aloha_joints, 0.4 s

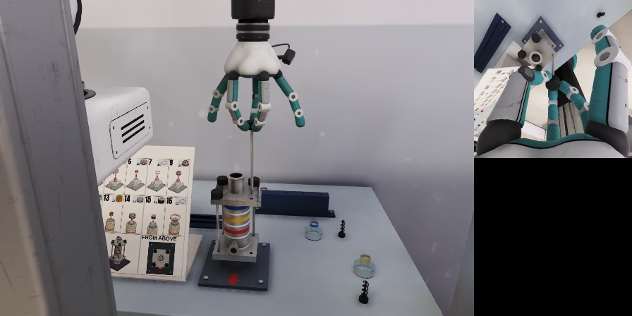R joints 40 8 133 0 39 147, 342 -240 354, -1 0 -100, -99 13 1, 19, tips 0 -17 145, 89 -29 145, 10 14 146, -11 14 146, -89 -29 145. Torso joints 936. Base. Camera -326 -287 520, 94 11 -34, 11 -99 -1
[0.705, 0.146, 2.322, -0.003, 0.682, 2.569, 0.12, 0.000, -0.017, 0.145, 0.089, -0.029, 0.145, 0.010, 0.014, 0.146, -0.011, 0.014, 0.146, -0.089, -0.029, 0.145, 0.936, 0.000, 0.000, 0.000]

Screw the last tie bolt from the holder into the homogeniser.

[0.705, 0.187, 2.317, 0.002, 0.658, 2.564, 0.02, 0.000, 0.003, 0.132, 0.089, -0.029, 0.145, 0.000, -0.002, 0.135, -0.001, -0.003, 0.134, -0.089, -0.029, 0.145, 0.936, 0.000, 0.000, 0.000]
